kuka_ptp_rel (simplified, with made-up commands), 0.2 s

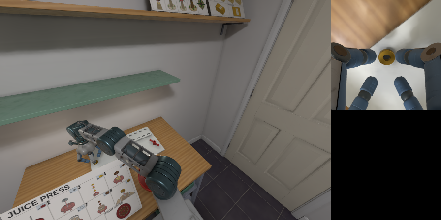R joints 7 -37 66 41 0 74 113, 691 250 67, 0 0 -100, 11 -99 0, 46, tips 0 -32 157, 32 0 157, 0 32 157, -32 0 157. Torso joints 589. Base. Camera 15 115 780, 69 -46 -55, -55 -83 0

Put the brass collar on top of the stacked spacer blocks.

PTP_REL {A1 -0.46, A2 0.55, A3 0.37, A4 -0.45, A5 0.07, A6 0.12, A7 -0.16}
GRIP(46.2)
